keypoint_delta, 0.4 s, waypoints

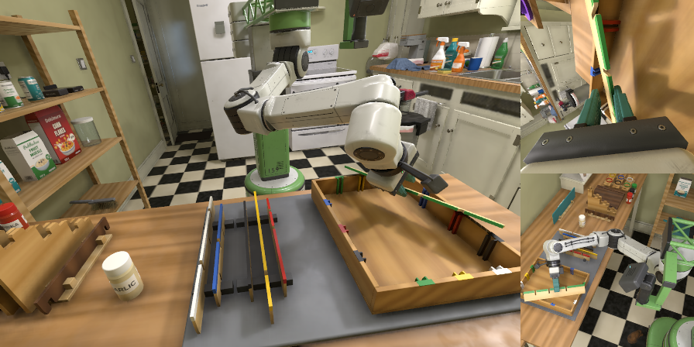R 296 299 453, 57 71 41, -58 70 -41, 26. Base. Camera 1247, -4 47 88, 100 8 0

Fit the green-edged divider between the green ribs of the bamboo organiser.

R501500501484518489514481510
